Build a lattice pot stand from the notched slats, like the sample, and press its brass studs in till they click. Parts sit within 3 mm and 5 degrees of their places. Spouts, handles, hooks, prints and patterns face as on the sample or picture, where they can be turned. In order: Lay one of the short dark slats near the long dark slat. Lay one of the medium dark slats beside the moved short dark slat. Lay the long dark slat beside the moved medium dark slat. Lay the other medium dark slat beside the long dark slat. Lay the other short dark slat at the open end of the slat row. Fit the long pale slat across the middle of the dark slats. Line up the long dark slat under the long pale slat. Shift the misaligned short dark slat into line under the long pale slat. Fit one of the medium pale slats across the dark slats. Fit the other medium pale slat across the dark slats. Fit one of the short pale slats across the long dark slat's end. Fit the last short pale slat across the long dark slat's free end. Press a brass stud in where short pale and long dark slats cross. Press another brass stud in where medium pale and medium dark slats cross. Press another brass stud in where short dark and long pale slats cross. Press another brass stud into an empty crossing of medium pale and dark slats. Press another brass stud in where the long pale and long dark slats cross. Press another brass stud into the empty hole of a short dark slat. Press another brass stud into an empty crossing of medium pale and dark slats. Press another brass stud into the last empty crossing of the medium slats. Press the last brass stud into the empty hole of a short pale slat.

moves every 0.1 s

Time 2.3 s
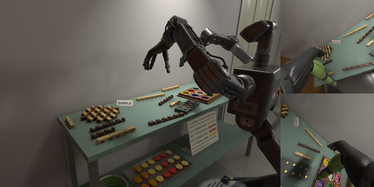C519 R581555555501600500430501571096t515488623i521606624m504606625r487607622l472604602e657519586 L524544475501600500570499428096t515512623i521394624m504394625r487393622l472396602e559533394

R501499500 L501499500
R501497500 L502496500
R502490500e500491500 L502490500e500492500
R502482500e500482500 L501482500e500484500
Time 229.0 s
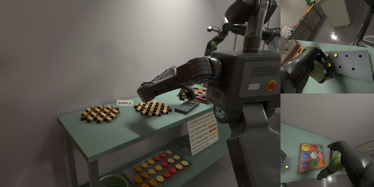C519 R621540568500600500478500597096t515488623i521606624m504606625r487607622l472604602e702509538 L581612542500600500400500506013t517473606i518433608m507456574r490460566l479461559e511578490

L502509500
L500508499
L500505499
L500502499
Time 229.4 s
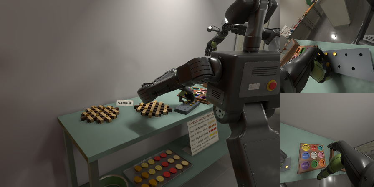C519 R621540568500600500478500597096t515488623i521606624m504606625r487607622l472604602e702509538 L581615542500600500400500506013t517473606i518433608m507456574r490460566l479461559e512580489

hold
Lt500495500i500505500
hold
Li500505500
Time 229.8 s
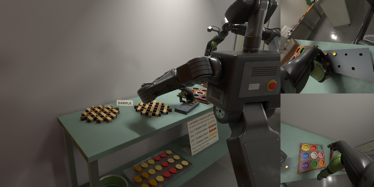C519 R621540568500600500478500597096t515488623i521606624m504606625r487607622l472604602e702509538 L581616542500600500400500506007t517469606i518437608m507456574r490460566l479461559e512580489

Li500505500
Li500505500
Lt500501500i500505500
Lt500503500i500505500
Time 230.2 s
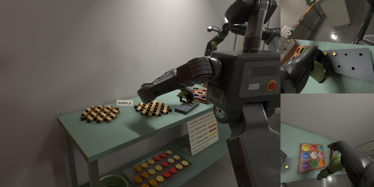C519 R621540568500600500478500597096t515488623i521606624m504606625r487607622l472604602e702509538 L581616542500600500400500506005t517469606i518442608m507456574r490460566l479461559e512580489

Lt501498499i501502498
Lt501494498i501503497m500500497r500500497l501500497
Li500501498
L500498499i500503499m500500497r500500497
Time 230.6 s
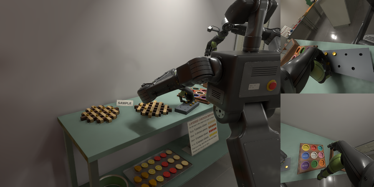C519 R621540568500600500478500597096t515488623i521606624m504606625r487607622l472604602e702509538 L581616542500600500400500506002t518467606i518442607m507456571r490460563l479461557e512580489

L500495499i501504499m500500497r500500497l501500497
L501491499t500496499i501505498m500500497
L501486499i501506497m500500497r500500497l500499498
L499482499m500500497r500499497l500500498
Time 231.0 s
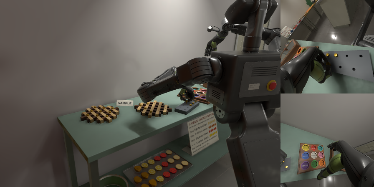C519 R621540568500600500478500597096t515488623i521606624m504606625r487607622l472604602e702509538 L581611542500600500400500506002t518466606i518442608m507456567r490460560l479460554e512579490

L489480496501499500500t500495498i501506497m500500497l500499498
L477480493501498500500m500500497r500499498l500499498
L465484490500497499500m500500497
L458488489500496499500i501507497m500499498r499499499l500499499
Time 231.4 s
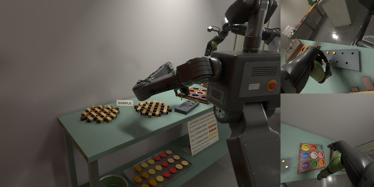C519 R621540568500600500478500597096t515488623i521606624m504606625r487607622l472604602e702509538 L572605540501600501400501503002t517466606i518442608m507456564r491459557l479460552e505574485

L455492488500496499500e476486470
L454494488500496499500t501494497r500499499l500499499
L454497488500496499500r500499499
L455499488500496499500i502507496r500498499
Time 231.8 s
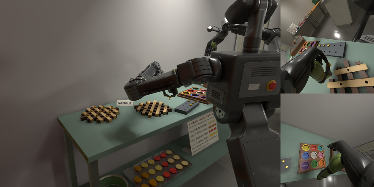C519 R621540567500600500478500597096t515488623i521606624m504606625r487607622l472604602e702509538 L549602534503600501400503496003t518466606i518443609m507455563r490458556l478458551e496569471

L455502488500496499500
L456504489500496499500t500493497
L459506489500496499500i501508495
L464508490500496500500t501493496
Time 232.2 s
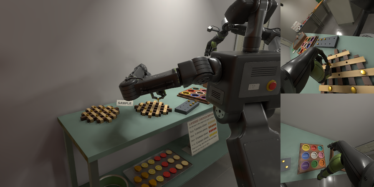C519 R621539567500600500478500597096t515488623i521606624m504606625r487607622l472604602e702509538 L530605530505600502401505490002t517466606i519443608m507455563r490457556l478458551e491564458

L473510493
L484510496500499500500t501492496
L493506498
L498501499
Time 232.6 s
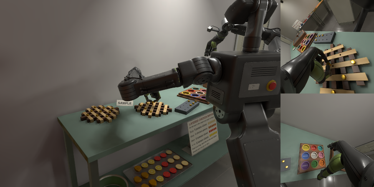C519 R621540568500600500478500597096t515488623i521606624m504606625r487607622l472604602e702509538 L523609529505600502401505488002t518466606i519443608m507455563r490457556l478458551e490563455

L501499499i501509495
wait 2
L501499499t501491496
hold
Lt501491495
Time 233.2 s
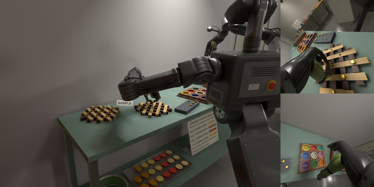C519 R621540567500600500478500597096t515488623i521606624m504606625r487607622l472604602e702509538 L523609528505600502401505488002t518466606i518443608m507455563r490457556l478458551e490563454

hold
L502498499
hold
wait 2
L501503499t502486492i503514491
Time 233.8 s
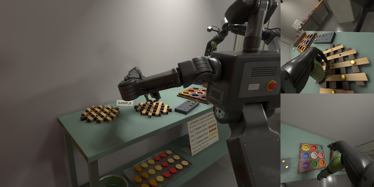C519 R621540567500600500478500597096t515488623i521606624m504606625r487607622l472604602e702509538 L524609528505600502401505488002t518466606i518443608m507455563r490457556l478458551e490563454

L501506499t502482489i504518487
L501507499t502481489
L501507499t502480489i504519487
L501506499
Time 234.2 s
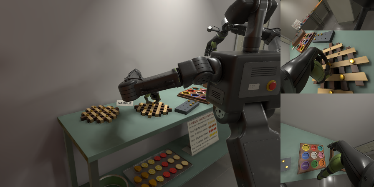C519 R621540567500600500478500597096t515488623i521606624m504606625r487607622l472604602e702509538 L524612528505600502401505488002t517466606i519443609m507455563r490457556l478458551e490564454

L501504499
hold
hold
L501503499
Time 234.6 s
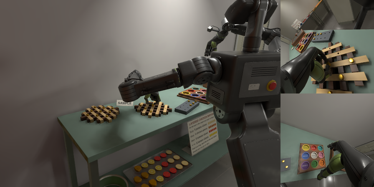C519 R621540567500600500478500597096t515488623i521606624m504606625r487607622l472604602e702509538 L524613528505600502401505488002t517466607i518442609m507455563r490457556l478458551e491564454

L501507499
L501511499
L501512499
L500513499
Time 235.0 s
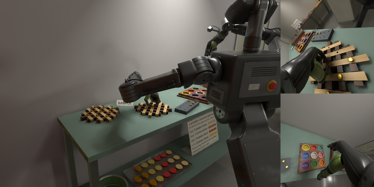C519 R621539567500600500478500597096t515488623i521606624m504606625r487607622l472604602e702509538 L524616528505600502401505488002t517466606i518442609m507455563r490457556l478458551e491565454

L500513499
L500514498
L500515498
hold
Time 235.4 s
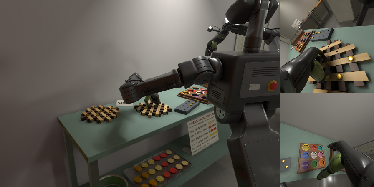C519 R621539567500600500478500597096t515488623i521606624m504606625r487607622l472604602e702509538 L524618529505600503401505488002t517466605i518442607m507455563r490457556l478458551e491566455

hold
L500506498t502485493i503515492
L500501498t501495498i501506498
L500499498t500501500i500499500
L500498498t500504501i500497500
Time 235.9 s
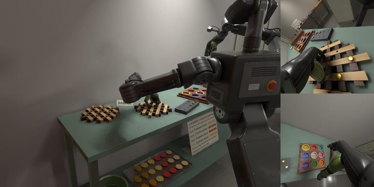C519 R621540568500600500478500597096t515488623i521606624m504606625r487607622l472604602e702509538 L524617529505600502401505488003t517466606i518442608m507455563r490457556l478458551e491566455

L501497498t500506501i500495500
L502496498t500508500i499491499m500501505r500502504l500501504
L502493499t500504500i499493500m500501506l500501503e498494500
L501491499i499497500m500500506r500502506l501502506e498494500
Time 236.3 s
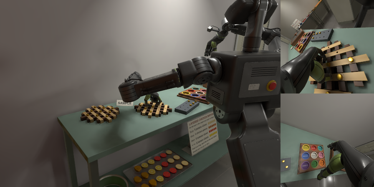C519 R621539567500600500478500597096t515488623i521606624m504606625r487607622l472604602e702509538 L524616528505600502401505488014t517474606i518433607m507456567r490459559l478459553e491565454

L501487499m499500506l500501503
L503484499m499500505r500500504l500500503
L514481500500504500500r500500502l500500502
L527480501500510501500r500500502
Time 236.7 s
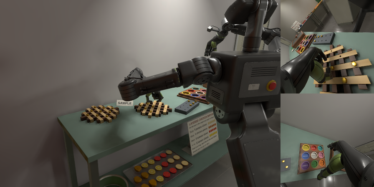C519 R620539567500600500478500597096t515488623i521606624m504606625r487607622l472604602e702509538 L527609528505600501400505493014t517474606i517433608m506456573r490459564l478460558e490563455

L539483502500514501500m500500501r500500502
L547488502500517501500l501500501
L550492502499518501500
L550495502499518501500
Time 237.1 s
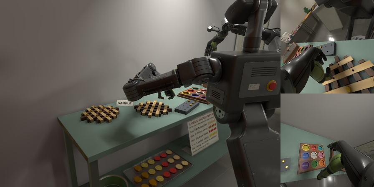C519 R621540568500600500478500597096t515488623i521606624m504606625r487607622l472604602e702509538 L547604529503600500402503518014t517474606i517433608m506456574r490459566l479461559e495568467

L550497502500517501500
L550499502500517501500e521509538
L550501501500518501500
L549503501501518501500
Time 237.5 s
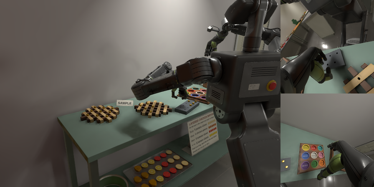C519 R621540568500600500478500597096t515488623i521606624m504606625r487607622l472604602e702509538 L569605530501600500410501544014t517474606i517433608m506456574r490459566l479460559e504573484

L546506502501516501500
L542509502500514501500
L531511501500511500500
L520511500500508500500
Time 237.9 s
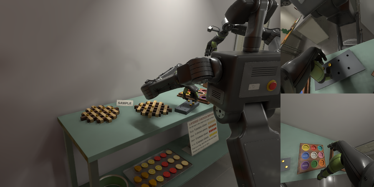C519 R621540568500600500478500597096t515488623i521606624m504606625r487607622l472604602e702509538 L585609531500600500420500560014t517474606i517433608m506456574r490459566l479460559e516577497

L509507499500504500500
hold
L500500499
hold
hold
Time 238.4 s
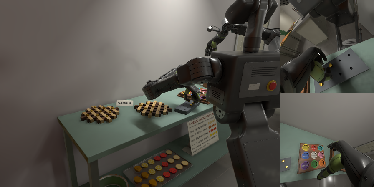C519 R621540567500600500478500597096t515488623i521606624m504606625r487607622l472604602e702509538 L586610531500600500422500562014t517474606i517433608m506456574r490459566l479460559e519578498

hold
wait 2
L499499498
hold
L499499499
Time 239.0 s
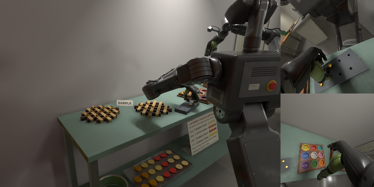C519 R621540568500600500478500597096t515488623i521606624m504606625r487607622l472604602e702509538 L586610531500600500422500562014t517474606i517433608m506456574r490459566l479460559e518578498

hold
hold
L502502500
L503506500
L502509499
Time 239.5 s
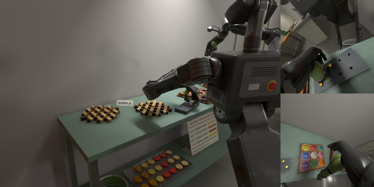C519 R621540568500600500478500597096t515488623i521606624m504606625r487607622l472604602e702509538 L587612531500600500422500562014t517474606i517433608m506456574r490459566l479460559e519579498

L500509499
L500507499
L500505499
hold
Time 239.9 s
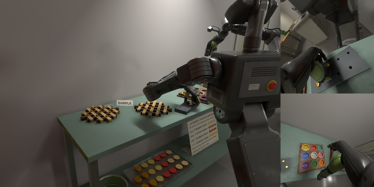C519 R621540568500600500478500597096t515488623i521606624m504606625r487607622l472604602e702509538 L587615531500600500422500562014t517474606i517433608m506456574r490459566l479460559e519580497

hold
Lt501495500i501505500
hold
Li501505500
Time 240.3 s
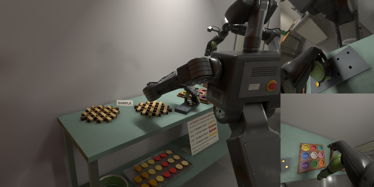C519 R621540568500600500478500597096t515488623i521606624m504606625r487607622l472604602e702509538 L587615531500600500422500562010t517471606i518435608m506456574r490459566l479460559e519580497

Lt500498500i500505500
Li500505500
Lt500498500i500505500
Lt500497500i501505500
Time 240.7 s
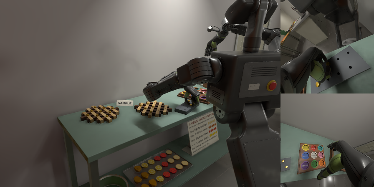C519 R621540568500600500478500597096t515488623i521606624m504606625r487607622l472604602e702509538 L587615531500600500422500562004t517468607i518442608m506456574r490459566l479460559e519580497

Lt500500499i500501499
Lt501497498i501503497m500500499r500500499
Lt501493496i501507495m500500497r500500497l500500497
Lt501491496i501508496
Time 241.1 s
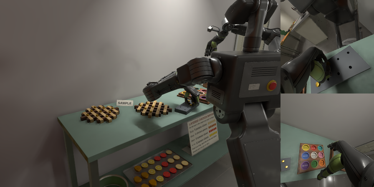C519 R621540568500600500478500597096t515488623i521606624m504606625r487607622l472604602e702509538 L587615531500600500422500562002t518467606i519443607m506456573r490459565l479460558e519580497

L500496499m500500497r500500497
L500491499t501491496i502510495m500500497r500500497l501499498
L500485499m500500497l501499498
L498482499501499500500m500500497r500500497l500499498
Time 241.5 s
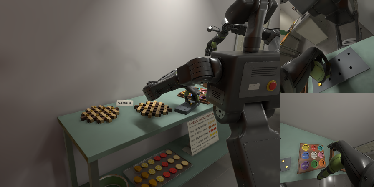C519 R621540568500600500478500597096t515488623i521606624m504606625r487607622l472604602e702509538 L587612531500600500422500562002t518466606i518443608m506456569r490459561l479460555e519579498

L488480502500495500500
L476480506500490499500m500500497r500499497l500500498
L464483509500486499500
L457488511500484499500m500500497r500499498l500499498
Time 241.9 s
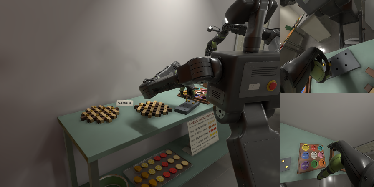C519 R621540568500600500478500597096t515488623i521606624m504606625r487607622l472604602e702509538 L577604534501600500414500551002t518466606i519443608m506456565r490459558l479459553e512575494

L454492512500483499500
L454495512500482499500m500499498r499499499l500499499
L455497512500482499500
L456499512500482499500e484490480
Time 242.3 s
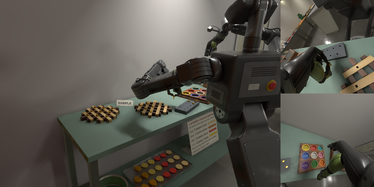C519 R621540567500600500478500597096t515488623i521606624m504606625r487607622l472604602e702509538 L557602540503600500404502526002t518466606i519443608m506455563r490458556l478458551e503572484

L455501512500482499500
L455503511500483499500
L459506510500484499500
L463508510501485500500
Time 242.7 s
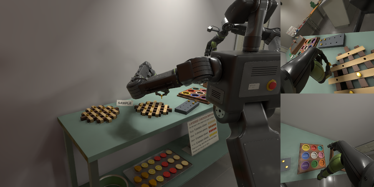C519 R621540567500600500478500597096t515488623i521606624m504606625r487607622l472604602e702509538 L537604545505600501400505500002t518466606i519443608m506455563r490458556l478458551e498569477

L473511508501489500500
L482511504500493500500
L492506502500496501500
L498502500
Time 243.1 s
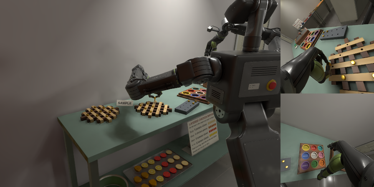C519 R621540567500600500478500597096t515488623i521606624m504606625r487607622l472604602e702509538 L528609548505600501401505488002t518466606i519443608m506455563r490458556l478458551e497569474

hold
hold
hold
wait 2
L503498500
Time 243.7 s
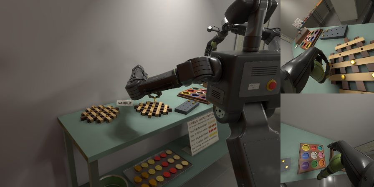C519 R621540567500600500478500597096t515488623i521606624m504606625r487607622l472604602e702509538 L528609548504600501401504488002t518466606i519443608m506455563r490458556l478458551e497569474

hold
L502498499
hold
hold
L500502499t501489494i502512493
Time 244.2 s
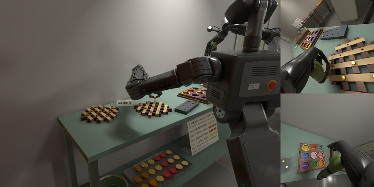C519 R621540567500600500478500597096t515488623i521606624m504606625r487607622l472604602e702509538 L529609548504600501401504488002t518466606i519443608m506455563r490458556l478458551e497569474

L499506499501500499500t502483490i504517489m500500501
L500508499t502482490i504518488
L500507499500500500500t502481489i504519487r500499499
L501505499m500500499
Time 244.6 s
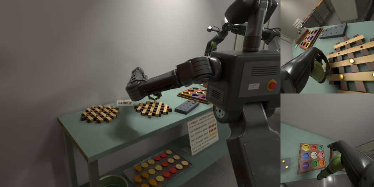C519 R621540567500600500478500597096t515488623i521606624m504606625r487607622l472604602e702509538 L528612548505600502401505488002t518466607i518443608m506455563r490457556l478458551e498570474

L501504499
hold
hold
hold
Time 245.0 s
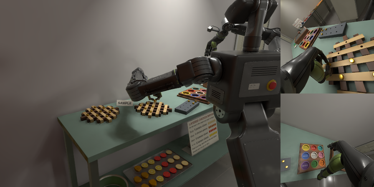C519 R621540567500600500478500597096t515488623i521606624m504606625r487607622l472604602e702509538 L528613548505600502401505488002t517466607i518443608m506455562r490457556l478458551e498571474

L501503499
L501507499
L500511499
L500512499
